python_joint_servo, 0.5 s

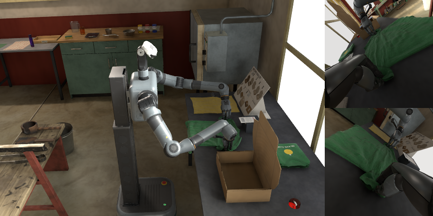R joints 22 39 -18 98 73 -80 -48, 560 -197 24, 0 1 -100, 26 97 1, 0, tips 16 41 124, 24 56 125, 6 55 126, -13 48 121. L joints 45 42 -36 72 92 -75 -66, 627 192 19, 1 -3 -100, -7 100 -3, 0, tips 16 -38 124, 24 -52 125, 6 -55 123, -13 -48 121. Torso joints 633. Base. Camera 170 -1769 1210, 0 88 -48, 100 -2 -4
right.servo_j([0.393, 0.674, -0.307, 1.703, 1.272, -1.391, -0.836])
right.gripper.move(0.000)
right.move_thumb(0.016, 0.041, 0.124)
right.move_index(0.024, 0.056, 0.125)
right.move_middle(0.006, 0.055, 0.126)
right.move_ring(-0.013, 0.048, 0.121)
left.servo_j([0.778, 0.734, -0.634, 1.250, 1.608, -1.303, -1.146])
left.gripper.move(0.000)
left.move_thumb(0.016, -0.038, 0.124)
left.move_index(0.024, -0.052, 0.125)
left.move_middle(0.006, -0.055, 0.123)
left.move_ring(-0.013, -0.048, 0.121)
torso.move(0.633)
base.move(0.000, 0.000, 0.000)

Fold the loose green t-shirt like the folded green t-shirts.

right.servo_j([0.417, 0.683, -0.315, 1.728, 1.263, -1.421, -0.789])
right.move_thumb(0.021, 0.075, 0.106)
right.move_index(0.022, 0.036, 0.116)
right.move_middle(0.006, 0.042, 0.120)
right.move_ring(-0.013, 0.047, 0.120)
left.servo_j([0.782, 0.742, -0.628, 1.269, 1.609, -1.313, -1.127])
left.move_thumb(0.022, -0.072, 0.106)
left.move_index(0.022, -0.028, 0.115)
left.move_middle(0.006, -0.048, 0.120)
left.move_ring(-0.013, -0.047, 0.121)
